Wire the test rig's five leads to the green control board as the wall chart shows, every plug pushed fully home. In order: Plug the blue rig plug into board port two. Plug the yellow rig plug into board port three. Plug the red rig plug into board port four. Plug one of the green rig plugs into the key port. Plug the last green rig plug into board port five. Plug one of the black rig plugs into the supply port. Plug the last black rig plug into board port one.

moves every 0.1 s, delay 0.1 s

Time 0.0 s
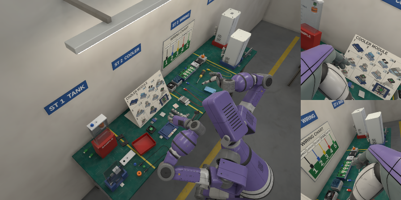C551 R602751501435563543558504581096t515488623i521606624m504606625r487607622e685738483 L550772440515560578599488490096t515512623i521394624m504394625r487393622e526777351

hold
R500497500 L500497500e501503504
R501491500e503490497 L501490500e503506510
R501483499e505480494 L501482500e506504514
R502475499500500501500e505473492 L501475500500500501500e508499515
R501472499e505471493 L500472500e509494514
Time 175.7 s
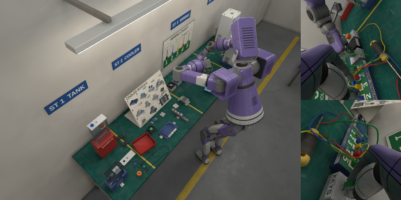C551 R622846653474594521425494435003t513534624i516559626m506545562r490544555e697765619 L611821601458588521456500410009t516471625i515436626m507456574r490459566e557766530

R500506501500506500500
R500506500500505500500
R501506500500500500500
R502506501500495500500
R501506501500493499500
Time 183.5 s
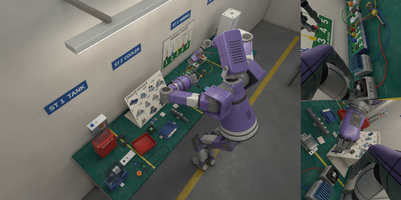C551 R587799590464591519441494420014t515527624i515567625m507544574r490540566e683736585 L569821552455588513473500404009t516471625i515436626m507456574r490459566e528766468

B487541526
B487542526
B487542526
B487541526
R501500501 B486541527
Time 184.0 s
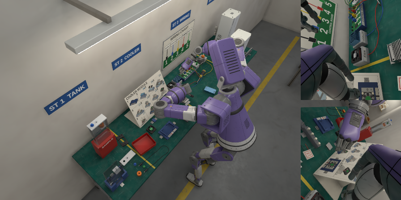C551 R566799564463591516448494415014t515527624i515567625m507544574r490540566e662736568 L551821524454588508482500402009t516471625i515436626m507456574r490459566e518766437

B486541527
B487540526
B488539524
B488538524
B488537523
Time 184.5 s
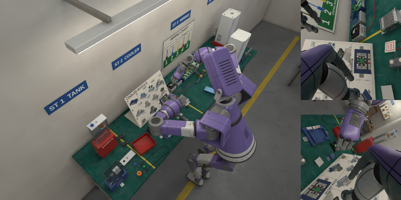C551 R549799539461591513456494411014t515527624i515567625m507544574r490540566e646736554 L538821498453588505491500400009t516471625i515436626m507456574r490459566e513766413

B489535522
B490533521
B491531520
B491529519
B491528517
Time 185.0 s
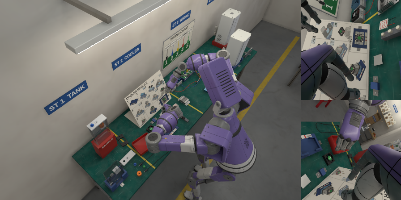C551 R534799513461591509464494407014t515527624i515567625m507544574r490540566e628736534 L526821471453588500499500400009t516471625i515436626m507456574r490459566e509766381

B492525516
B493522514
B494519513
B495517510
B496515509
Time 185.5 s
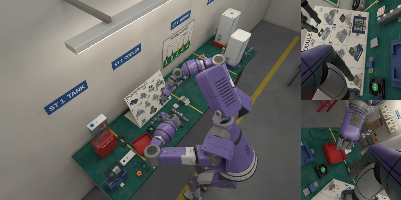C551 R526799496460591507469494405014t515527624i515567625m507544574r490540566e620736522 L521821454453588498505500400009t516471625i515436626m507456574r490459566e508766364

B497511507
B497508505
B498505503
hold
hold
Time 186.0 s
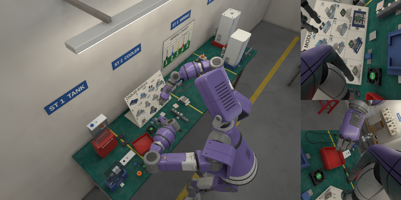C551 R524799489460591506470494405014t515527624i515567625m507544574r490540566e617736518 L519821447453588497507500400009t516471625i515436626m507456574r490459566e508766358

hold
hold
hold
hold
L500487500
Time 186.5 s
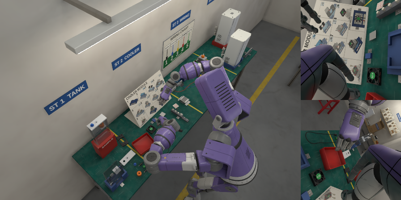C551 R524799489460591506470494405014t515527624i515567625m507544574r490540566e617736518 L519821447453588497507500400009t516471625i515436626m507456574r490459566e508766358

L500473500
L500460500
L500453500e496470501
L500449500e497466501
L500451500e499468501
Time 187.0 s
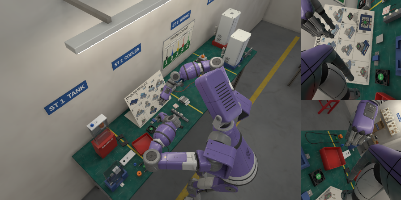C551 R524799489460591506470494405014t515527624i515567625m507544574r490540566e617736518 L519804447453588497507500400009t516471625i515436626m507456574r490459566e506754358

L500460500
L500472500
L499486500
hold
L500499500
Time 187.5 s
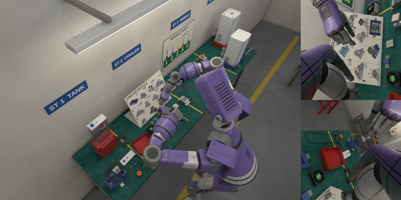C551 R524799489460591506470494405014t515527624i515567625m507544574r490540566e617736518 L519788447453588497506500400009t516471625i515436626m507456574r490459566e506746358

hold
hold
R499503498
R495509495500500502500
R490519489500500503500
R486528482500500505500
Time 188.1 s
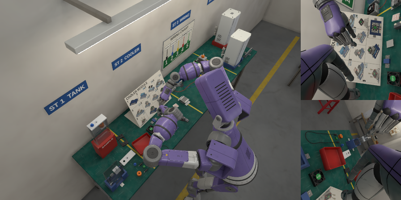C551 R522802488458591506470493405014t515527624i515567625m507544574r490540566e615738518 L519788447453588497507500400009t516471625i515436626m507456574r490459566e506746358

R484536475500500507500e481522499
R483541467499500508500e479530498
R485544461497500510500
R487544455496501511500
R491542453495502511500
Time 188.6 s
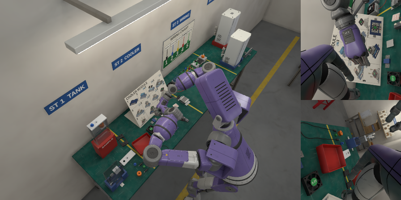C551 R514822472447585504472487405014t515527624i515567625m507544574r490540566e604752517 L519788447453588497507500400009t516471625i515436626m507456574r490459566e507746358

R495536453494502511500
R499532455494503510500
R501524460494504509500
R502517468495504508500
R503511478496503506500e500523494
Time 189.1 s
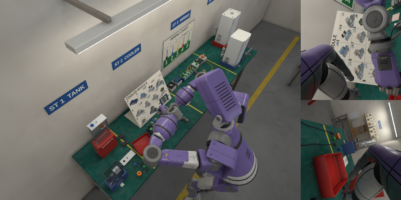C551 R511837450434575500470473409014t515527624i515567625m507544574r490540566e599770512 L519788447453588497507500400009t516471625i515436626m507456574r490459566e507746358

R502507487e500513496
Re500505498
R500500499499500500500
hold
hold
